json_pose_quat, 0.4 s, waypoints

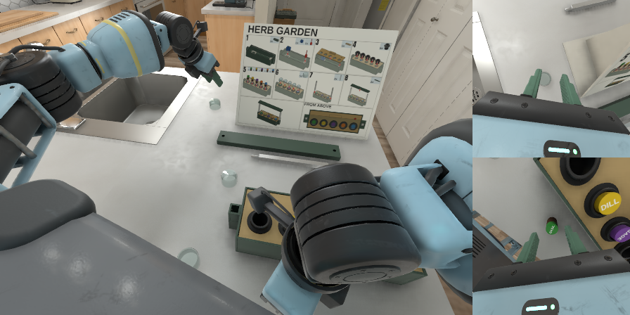R 268 -6 987, 0 2 -100, 97 -24 -1, 52. L 727 385 1023, 55 -14 -82, -24 -97 1, 38. Base. Head 26 47. Camera 171 35 1343, 61 30 -73, 43 -90 0
{"right": {"position": [0.268, -0.006, 0.987], "rotation": [0.008, -0.786, -0.618, -0.004], "gripper": 0.052}, "left": {"position": [0.727, 0.385, 1.023], "rotation": [0.039, 0.947, -0.113, 0.297], "gripper": 0.038}, "base": [0.000, 0.000, 0.000], "head": [0.449, 0.820]}

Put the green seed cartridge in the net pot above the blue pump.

{"left": {"position": [0.734, 0.391, 0.995], "rotation": [0.039, 0.946, -0.113, 0.301]}, "base": [-0.001, 0.000, 0.000], "head": [0.446, 0.819]}
